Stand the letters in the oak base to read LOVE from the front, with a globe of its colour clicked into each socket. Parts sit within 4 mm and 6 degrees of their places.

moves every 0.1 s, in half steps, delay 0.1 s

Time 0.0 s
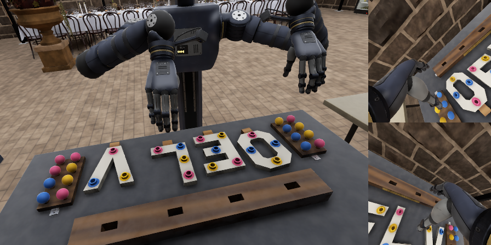C535 R490571362500600500504500400096t515488623i521606624m504606625r487607622l472604602e419552416 L581566394500600500495500600096t515512623i521394624m504394625r487393622l472396602e629561465

hold
B497500506
B489500521
R503498503 L501498504 B481499540
B476499551
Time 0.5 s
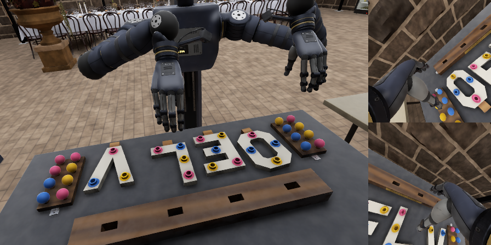C535 R493571363500600501507501400096t515488623i521606624m504606625r487607622l472604602e421552416 L583567397500600501493499600096t515512623i521394624m504394625r487393622l472396602e630561470

L507496510 B476499549
L501500501 B481499537
B490500518
R492504491 L493502490
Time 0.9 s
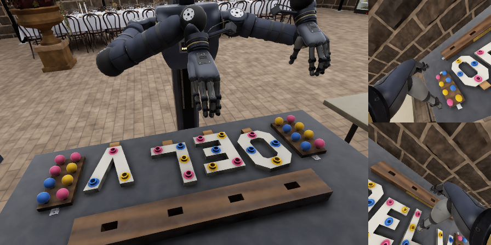C535 R516570376500600500522500402096t515488623i521606624m504606625r487607622l472604602e436552415 L599566423500600500478500598096t515512623i521394624m504394625r487393622l472396602e634561500

R495504491
hold
hold
hold
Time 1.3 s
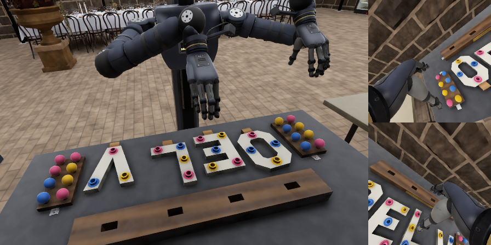C535 R514571374500600500521500402096t515488623i521606624m504606625r487607622l472604602e435552416 L598566421500600500479500598096t515512623i521394624m504394625r487393622l472396602e634561500

hold
hold
hold
hold
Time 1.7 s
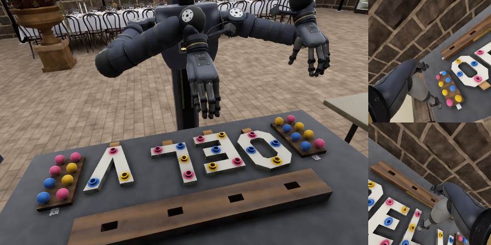C535 R514571375500600500521500402096t515488623i521606624m504606625r487607622l472604602e436552416 L598566422500600500479500598096t515512623i521394624m504394625r487393622l472396602e634561500

hold
hold
Li501500500r500516501l500505502
Li502500500m501500500r500543492l502529507
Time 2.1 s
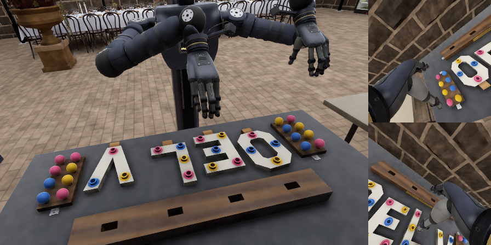C535 R514571375500600500521500402096t515488623i521606624m504606625r487607622l472604602e436552416 L598566422500600500479500598096t515512623i521394624m504394625r487393622l472396602e634561500

Li502500500m502500500r502562465l506558491
Lr503549448l507559463
Ll505534455
Li501500500r501504479l501507468
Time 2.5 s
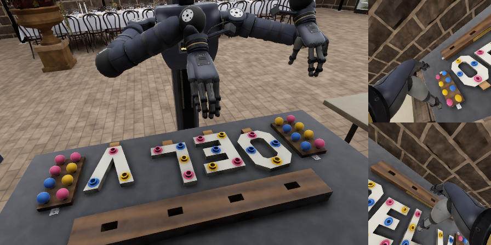C535 R514571375500600500521500402096t515488623i521606624m504606625r487607622l472604602e436552416 L598566422500600500479500598096t515512623i523394624m506394625r490460580l479460583e634561500

Ll500499489
Lr500499495l501500495
Ll500500497
Ri501500500m501500500r500484501l500495502 Lr500500498l500500498
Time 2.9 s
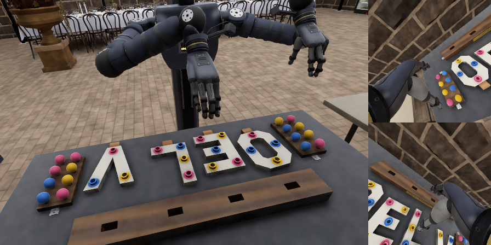C535 R514571375500600500521500402096t515488623i521606624m504606625r487607622l472604602e436552416 L598566422500600500479500598096t515512623i524395624m506394625r490460568l479461562e634561500

Ri502500500r500456492l502471507 Ll500500499
Rm502500500r502438465l506442491
Ri502500500r503452448l507441463
Rr502478457l505466455
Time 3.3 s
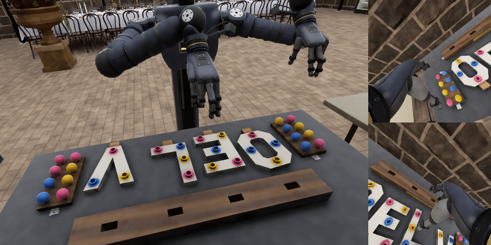C535 R514571375500600500521500402096t515488623i523605624m506606625r488550601l475558604e436552416 L598566422500600500479500598096t515512623i524395624m506394625r490460566l479461560e634561500

Rl501493468
Rr500500495l500501489
Rt500502501i500496501m500498500r500500496l500501494 Lt500498501i500504501m500502500
R485506495t500511501i500486501m500489500 L502506496500502500500t500489501i500514501m500511500
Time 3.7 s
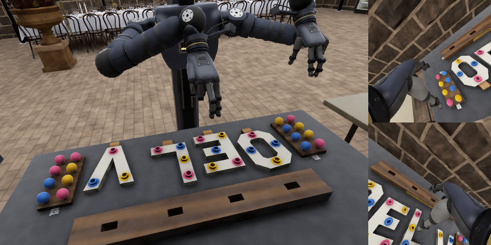C535 R514571375500600500521500402096t515488623i524605624m506606625r490540569l479539563e436552416 L598566422500600500479500598096t515512623i524395624m506394625r490460566l479461560e634561500

R465512491500502500500t500511501i500486501m500488500 L502516490t500489501i500515501m500512500
R440522485500506500500t500514501i500489500m500488500 L502524485500504500500t500487501i500511500m500512500
R422530480500508500500t500512500i500490500m500488500 L502528479500508500500t500488500i500511500m500512500
R410532476500508500500t500512500i500489500m500488500 L504534475500510500500t500488500i500511500m500512500
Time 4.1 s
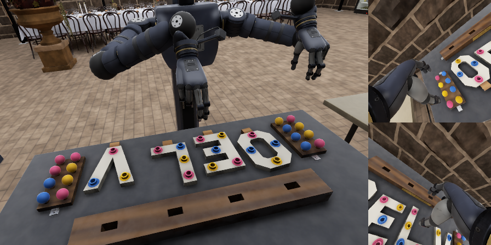C535 R507573373500600500519500402078t515500624i524591626m506594625r490540566l478539559e429554417 L599569420500600500480500598078t515501624i524410626m506406625r490460566l479461560e634562500

R408532476500508500500t500512500i500489500m500488500 L505542473500510500500t500489500i500511500m500512500
R408532476500508500500t500511500i500490500m500488500e427512529 L508546471500510500500t500489500i500506500m500512500
R408534476500508500500t500509500i500495500m500495500e429508532 L507548469499510499500t500491500i500505500m500505500
R408534476500508500500t500502500i500496500m500495500e436510534 L507548469499512499500t500498500i500504500m500505500
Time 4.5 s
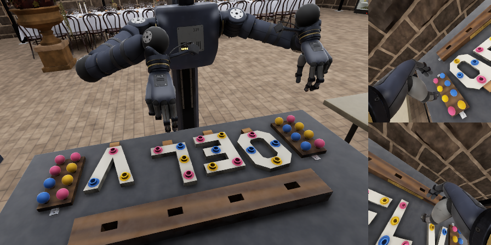C535 R484582367500600500512500401046t515516625i524576626m506577625r490540566l478539559e413558423 L600579413500600501489499599047t515485625i524423626m506423625r490460566l479461560e633566500

R408534476500510500500t500502500m500497500e440508536 L507548469499512501500t500497500
R409534475500510500500t500504499i500496499m500496499r500501499 L507548469499512501500t500496499i500504499m500504499r500499499l500500499
R409534475500508500500t500501500i500499500m500499500r500501500 L507548469500512500500t500499500i500501500m500501500r500499500
R408532476500508500500t500501500i500501500 L508546468499510499500t500499500
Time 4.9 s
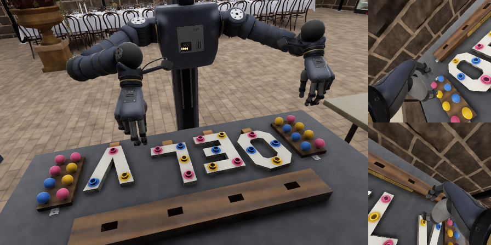C535 R467588363500600500506500400040t515519624i524573626m506574625r490540566l478539559e400560431 L601589407500600500497500600040t515481624i524426625m506426625r490460566l479461560e631570499

R406534475500510500500 L507548466499510499500
R406534475500510500500i500501500 L507548469500512500500
R408534476500508500500 L507548469500512500500
R408534476500508500500 L507546469499512501500
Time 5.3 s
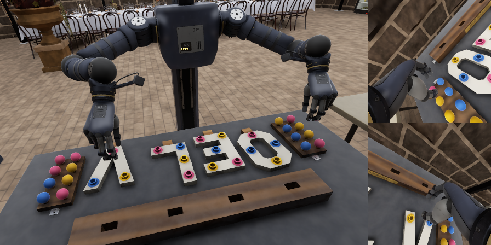C535 R443597356500600500499500400039t515520624i524574626m506574625r490541566l478539559e390561439 L603601399500600501507499600039t515480624i524426626m506426625r490459566l479461559e629574496

R409534475499508501500e473496527 L506548471499512501500
R409534475499508501500e476492524 L507546475499510499500
R408532476500510500500 L505542479499508499500
R406532475500510500500 L504536483500508500500
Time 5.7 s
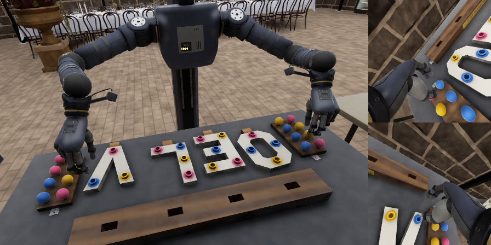C535 R423604351500600500493500400039t515520624i524574626m506574625r490541566l478539559e384561445 L605611393500600500516500599039t515480624i524426626m506426625r490459566l479461559e625578493

R409534475500508500500 L502530490500506500500
R417536478500508500500 L500524494
R430540483499508501500 L500520497500502500500
R454540488 L500514500
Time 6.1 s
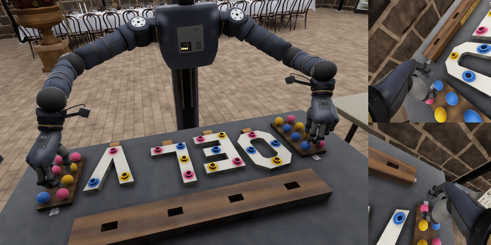C535 R404612346500600501486501401039t515520624i524574626m506574625r490541566l478539559e383562447 L605618390500600500519500598039t515480624i524426626m506426625r490459566l479461559e623581491

R478536493500502500500 L501510501
R493526498500502500500 L501506501
R497514500 L500504500
R500508500 L500502500
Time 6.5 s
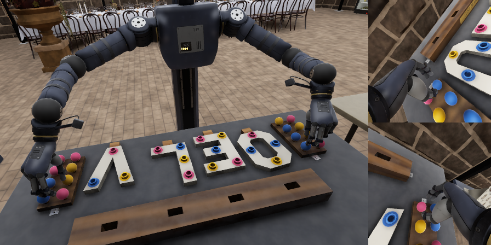C535 R399619345500600500484500401039t515520624i524574626m506574625r490541566l478539559e384564447 L605620390500600500520500598039t515480624i524426626m506426625r490459566l479461559e623581491

hold
hold
hold
R501514501 L501512501499500499500
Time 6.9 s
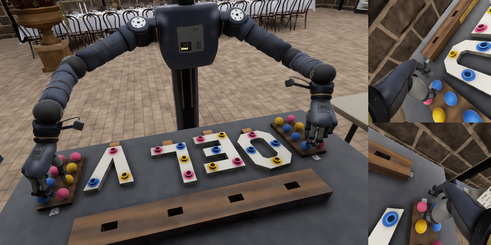C535 R399620345500600500484500401039t515520624i524574626m506574625r490541566l478539559e384564447 L605620390500600500520500598039t515480624i524426626m506426625r490459566l479461559e623582491

R503528500 L501526504
R503534500 L501532504
R500530500 L501530501
R500520500 L500522500
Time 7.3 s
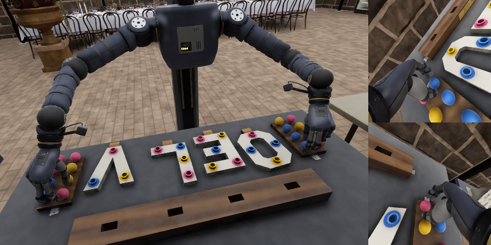C535 R399626345500600500484500401039t515520624i524574626m506574625r490541566l478539559e385566447 L605625391501600500520500598039t515480624i524426626m506426625r490459566l479461559e623583493

R500510500 L500510500499500501500
hold
hold
L500500500
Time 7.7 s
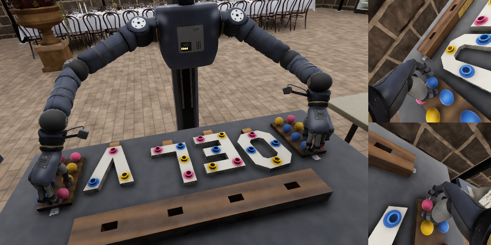C535 R399628345500600500484500401039t515520624i524574626m506574625r490541566l478539559e385567447 L605627391500600499520501598039t515480624i524426626m506426625r490459566l479461559e622584493

R500500500
Rt500504500i500495500m500496500 Lt500496500i500505500m500504500
Rt500505500m500495500 Lt500495500i500506500m500505500
Rt500505500i500494500m500495500 L500502500501500499500i500506500m500505500
R499498499499502501500t500501500i500499500m500499500 Lt500498500i500501500m501501500
Rt500510498i499494499m500495499r500500499l501500499 Lt500491498i499505499m500504499r500500499
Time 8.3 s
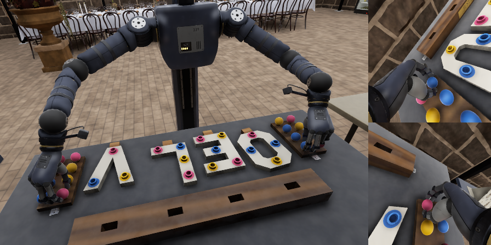C535 R399628345500600500484500401030t515524624i524569626m506570625r490541566l478539559e385567447 L605628391500600500520500598030t515476624i524432626m506430625r490459566l479461559e622584493

R500500500500500500500t501521494i499489497m500490496r500500497l501500497 Lt501481495i499510497m500509497r500500497l500499498
R501496501t502527491i498486496m500487495 L499498501t502478493i498512496m500511496l501500497
R501480501t502522493i498488496m500489496r500500497 L499492501t502482495i499511497m500509497r500500497l501499497
R500458500t502519494i498489497m500490497r500500497l501500498 L500486500t502484496i499510498m500508498r500500497l501499498
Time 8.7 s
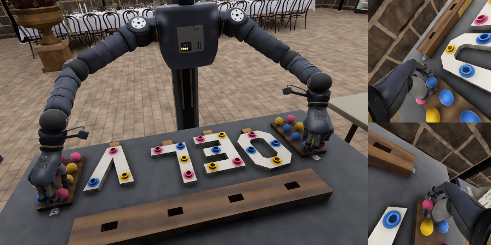C535 R399628345500600500484500401024t515528624i524567625m506567625r490540564l479540557e385567447 L605628391501600500520500598024t515472624i524434625m506433625r490459564l479461557e622584493

R503432503500496500500t502516495i499490497m500492497l501501498 L500480500t501489498i499507499m500505499r500500497l500500498
R511416509500494500500t501513496i499492498m500494498r500500497l500501498e483462505 L500478500t501491498i499506499m500504499r500500497l500500498
R540430526500492500500t501510498i499494499m500495499r500500497l500500498e481468512 L500474500t501493499i499504499m500503499r500500497l500500498
R569454543501488499500t501508498i499495499m500496499l500500498 L501470501t501495499i499503499m500502499l500499498
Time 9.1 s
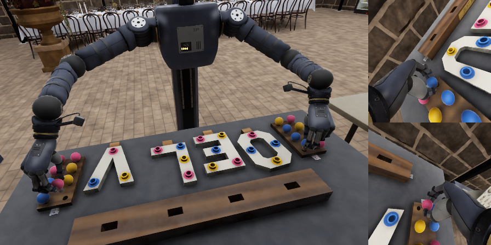C535 R400614345500600499486499401024t515528624i524566625m506567625r490540561l479540555e383562448 L605624391500600500520500598025t515473624i524434626m506433625r490460561l479460555e623583492

R586478552501488499500t501507498m500497499r500501497l500501498 L501462501500498500500t501497499m500501499r499499498
R591494555500488500500t500506499i499496499l500501498 L499458501500496500500i499502499r499499500l500499500
R592502556500488500500t500505499i499497499m500498499 L491456502500496500500l500500501
R592502556501488499500r500502500 L484460506500496500500m500501500r500500502
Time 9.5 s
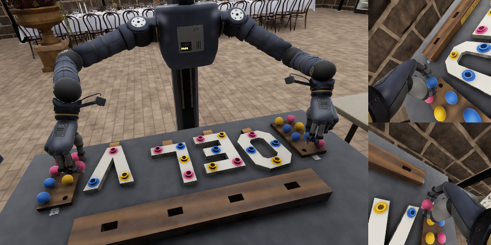C535 R415608354500600499493499400025t515527624i524567625m506567625r490541558l479541552e379560451 L605617391501600500519500598026t515474624i524434625m506433625r490459558l479459553e624580492

R592500556501488499500t501507498 L473468509500496500500t501493499i500504500m500502500r500500501
R591500555503488500500t501508498i500496499m500497499 L464476511500496500500t501490498i499505499m500504499r500499499l500500499
R591500555501488501500t501509498i500495499r499500499e513510485 L460486515500494500500i499506499r500499498l500499498
R591500555500488500500t501511498i499493499m500495499e519512480 L457494515t501492499i499505499r500499497
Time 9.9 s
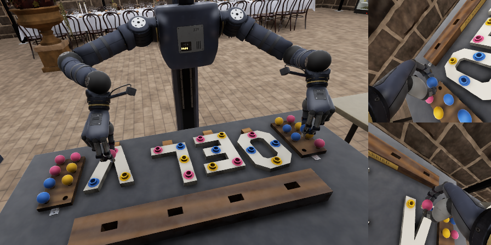C535 R436608367500600499502499400025t515527624i524567625m506567625r490543557l478541551e380562451 L601609393501600500516500599026t515474624i524434626m506432625r490459560l478459554e624579492

R592500556501488499500t501512497r500500499e522514477 L457500515501496501500t501494499i500504499m500502499r500499498
R592502556501488499500i499493498m500494498l500501500 L457502515500494503500t501495499
R591500555500490500500t500509498i499494498m500496498r500501499 L457506515t500496499i499503499m500501500r500500501l501501501
R591500555500488500500t500506499i499496499m500497499 L460510515500496500500t500497499i499502499r500501502l501501502
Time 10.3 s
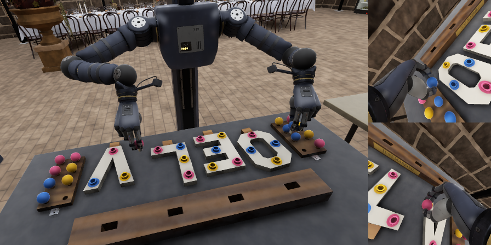C535 R459608380500600500512500401024t516527624i524566626m506567625r490543557l478541551e385565446 L590608396500600500511500599025t516474624i524434626m506433625r490457557l478458552e624581492

R591500555501488499500t500505499i499497499m500498499r499500500 L467516511500496500500t500497499r500501503
R591500555501488499500t500505499m500498500r500499501l501499501 L476520509500496500500t500498500m500501500l500501502
R591500555500488500500t500504499r500499502l501499502e561522460 L484524506t501495499
R592500556500488500500m500498500r500499502e570520458 L491524502t501492498i500504499m500503499e500504503
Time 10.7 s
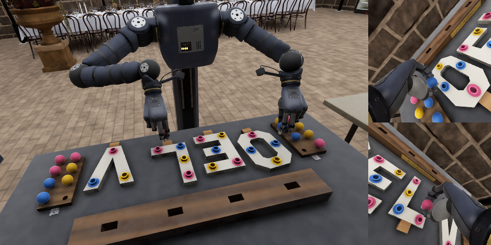C535 R479608392500600500521500402025t515527624i524567625m506567625r490543557l478542551e396572438 L583612399500600499508501600026t515475624i524434625m506433625r490458560l478460554e622584492

R592500556500488500500e577524462 L496520501r500499498l501499498
R591502555500488500500t501505499i500497500r500500501e581524467 L500516500i499505499
R580514549500490500500t501506499m500498499 L501514501t501492499m500504499r500499497
R568530541500492500500t501507499 L500510500l500499498
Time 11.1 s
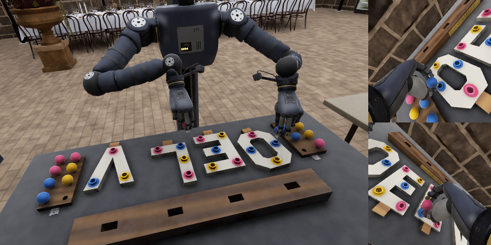C535 R500608404500600500530500405026t515526624i524566625m506567625r490542559l478541553e412577429 L582616399500600500508501600025t516474624i524434625m506433625r490458559l479459553e622585493

R541540527501494499500t500505499 L500506500r500499498
R515540511t500504499m500499499 L499504501t500493498m500503499
R501530501t500503499i499498499r500499501l500499501 L499502501t500495499i500504499m500502499
R500516500t500502500m500499500r500499502l500499502 Lt500496499i500503499m500501499r500501502l500501502
